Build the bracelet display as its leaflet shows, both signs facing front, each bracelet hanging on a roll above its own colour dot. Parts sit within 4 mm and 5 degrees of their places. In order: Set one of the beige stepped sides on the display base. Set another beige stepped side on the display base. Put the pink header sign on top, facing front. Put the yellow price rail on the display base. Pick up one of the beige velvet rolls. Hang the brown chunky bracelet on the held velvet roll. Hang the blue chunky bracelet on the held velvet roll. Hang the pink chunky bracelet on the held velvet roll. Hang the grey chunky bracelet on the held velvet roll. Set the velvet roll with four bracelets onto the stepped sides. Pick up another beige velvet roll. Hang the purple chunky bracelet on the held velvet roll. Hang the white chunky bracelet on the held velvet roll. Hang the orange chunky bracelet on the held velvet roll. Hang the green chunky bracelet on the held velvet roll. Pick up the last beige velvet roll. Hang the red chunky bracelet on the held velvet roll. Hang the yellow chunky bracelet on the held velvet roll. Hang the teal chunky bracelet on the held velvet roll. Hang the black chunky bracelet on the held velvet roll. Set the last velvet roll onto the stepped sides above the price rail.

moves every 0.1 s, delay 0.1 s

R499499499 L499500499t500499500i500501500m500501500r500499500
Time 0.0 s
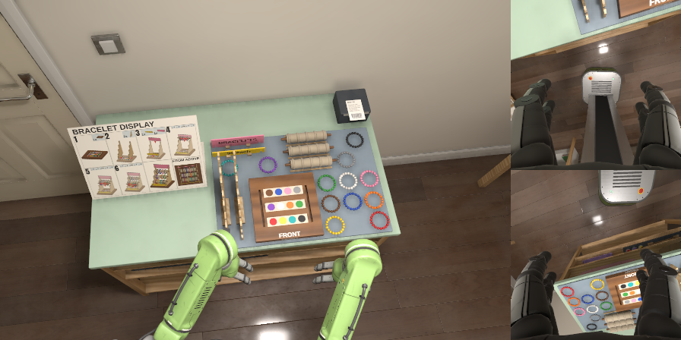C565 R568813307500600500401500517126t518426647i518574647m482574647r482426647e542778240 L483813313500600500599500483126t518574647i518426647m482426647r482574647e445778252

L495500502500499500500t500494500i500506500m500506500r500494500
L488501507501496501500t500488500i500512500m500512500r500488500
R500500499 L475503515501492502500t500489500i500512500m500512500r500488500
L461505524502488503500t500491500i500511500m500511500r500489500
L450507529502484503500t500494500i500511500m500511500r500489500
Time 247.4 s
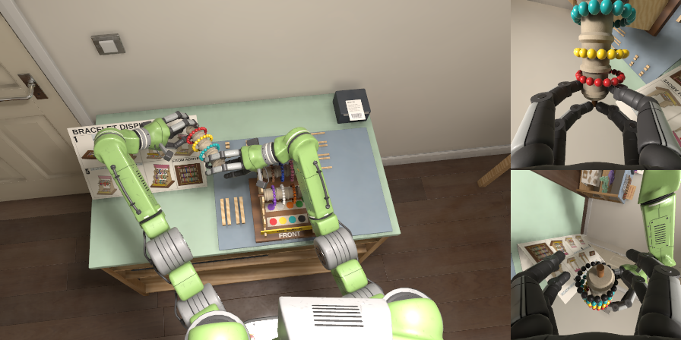C565 R479779379410544493460413471089t518447646i518553647m482551647r482449647e561794324 L456776410569551552459586471029t518521647i518476646m482489644r482508644e451772316

R503498499 L499501493
R505497499 L497504486
R509495499 L494509476
R514493499 L491512467
R522489500 L491515461
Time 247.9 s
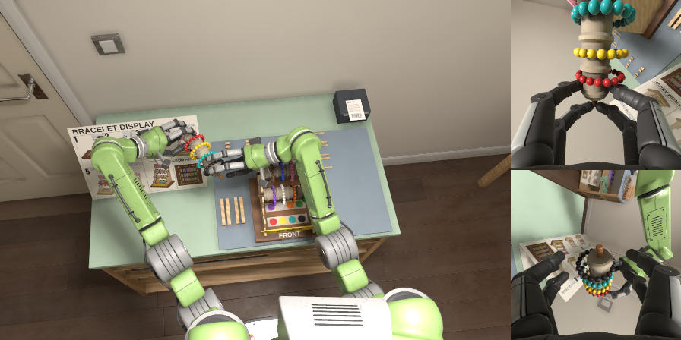C565 R482778380410544493460413471089t518447646i518553647m482552647r482447647e563793324 L453780402568551552459586471029t518521647i518476646m482489644r482508644e451778310

R529485501 L495515459499500500500
R537480502 L502515459498499502500
R542477503499499500500 L508515459497497503500
R539477503 L517515463495495505500
R531479503500500500500 L525515467493494507500
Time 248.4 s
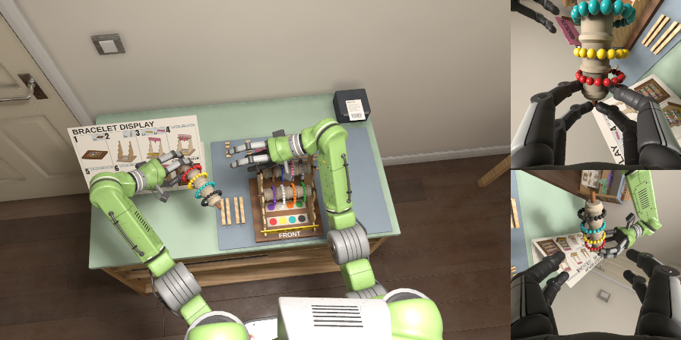C565 R499769381410544493460413472089t518447646i518553647m482552647r482447647e570789326 L453787383564554554457584467029t518521647i518476646m482489644r482508644e456786297

R520485502 L532515473492492508500
R512491501 L534515477491490508500
R506495499501501500500 L536516482491489507500
L536517485491489507500
R501500499500500500500 L536519486491488506500
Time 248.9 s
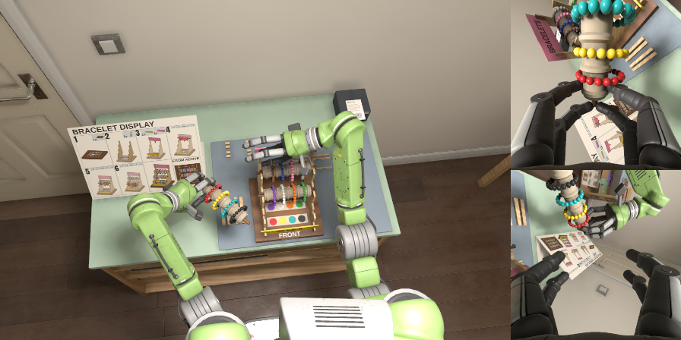C565 R506763382410544494459413471089t518447646i518553647m482552647r482447647e574784327 L469797371545570556454572448029t518521647i518476646m482489644r482508644e471797283

L535519487491486506500
L535520489491486505500
L534521490493486503500
L532523491494485502500
L531523491495485501500
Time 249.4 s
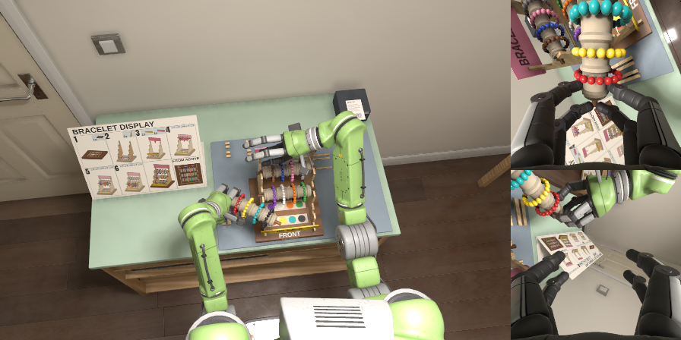C565 R507763382410544493459413472089t518447646i518553647m482552647r482447647e574784327 L487808365523581554464559427029t518521647i518476646m482489644r482508644e483805274

L530523491497485500500
L529524491499485500500
L529526492501485499500
L529527492502485499500
L528527492504484499500
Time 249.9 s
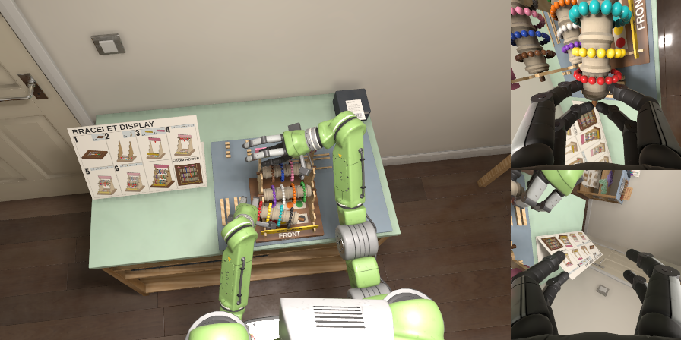C565 R507763382410544493459413472089t518447646i518553647m482552647r482447647e574785327 L504823361506582556488557418029t518521647i518476646m482489644r482508644e487814262

L526526492506484499500
L523524492507486499500
L520520493507488499500
L514514495506492500500
L509508497504495500500
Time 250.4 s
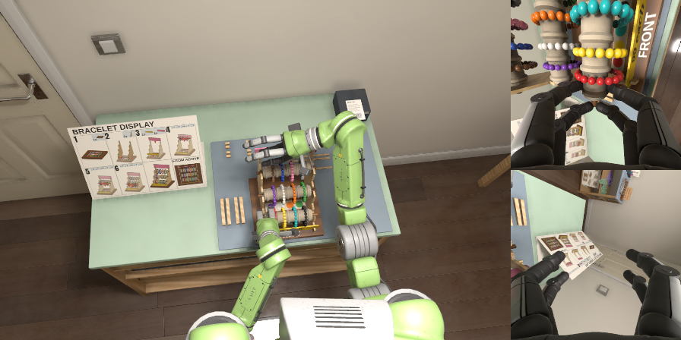C565 R507763382410544493459413472089t518447646i518553647m482552647r482447647e574785327 L515835358491576565508566425029t518521647i518476646m482489644r482508644e485819256

L504503498
hold
hold
L500499499501500499500
Lt501475489r499488495e507526512
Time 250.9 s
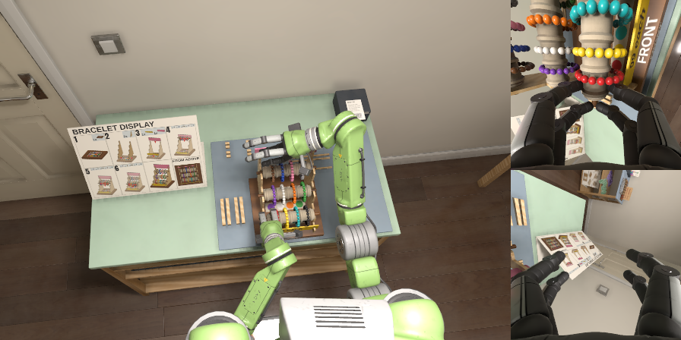C565 R507763382410544493460413472089t518447646i518553647m482552647r482447647e574785327 L516836358490575566509567426029t518521647i518476646m482489644r482508644e485820256

R499499498 Le507526513
L500499499500500500500
hold
Lr499487493
Le508526513
Le508526513
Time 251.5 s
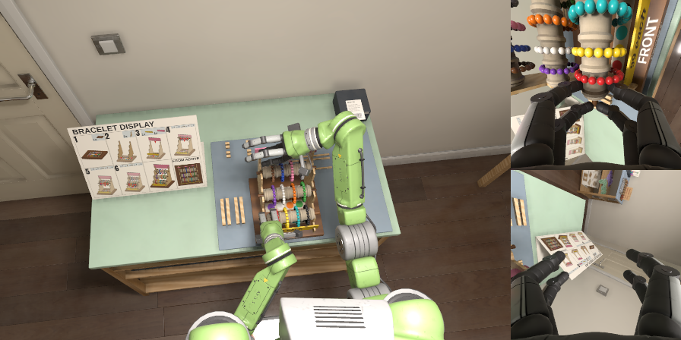C565 R506763382410544493460413472089t518447646i518553647m482552647r482447647e574785327 L516836358490574566509567426029t519521647i518476646m482489644r482508644e485820256

hold
hold
L500501499501500496500
L499503499501500493500
L499503498
hold
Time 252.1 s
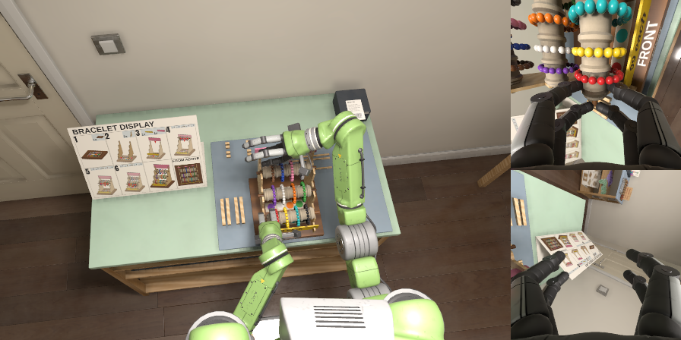C565 R506763382410544493460413472089t518447646i518553647m482552647r482447647e574785327 L515837358494574567513567427029t519521647i518476646m482489644r482508644e484820254

hold
hold
hold
hold
hold
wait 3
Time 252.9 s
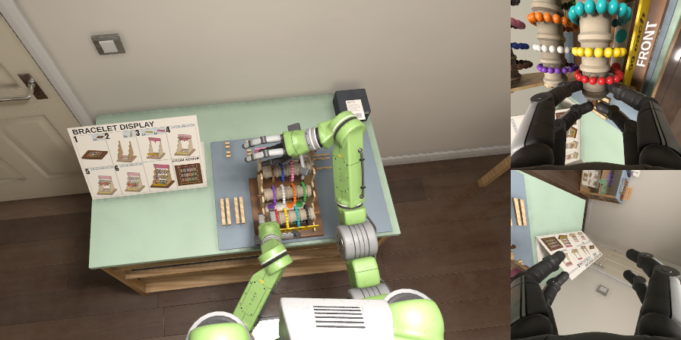C565 R506763382410544493460413472089t518447646i518553647m482552647r482447647e574785327 L515837358494574567513567427029t519521647i518476646m482489644r482508644e484820254

hold
hold
L501497499500500503500
L501495499499500506500
L501495499
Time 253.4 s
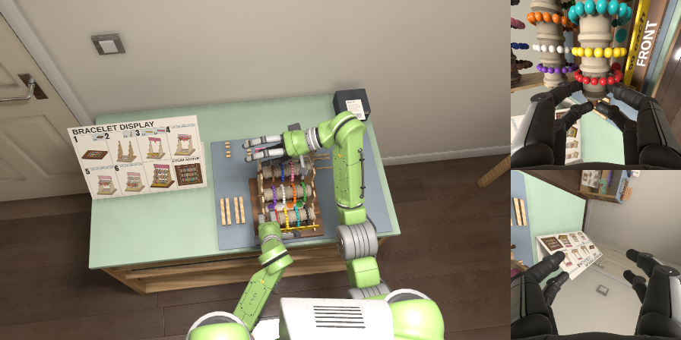C565 R506763382410544493459413472089t518447646i518553647m482552647r482447647e574785327 L515837358493574567512567427029t519521647i518476646m482489644r482508644e484820254

hold
hold
hold
L500500500
L499502501
L499503502500501500500
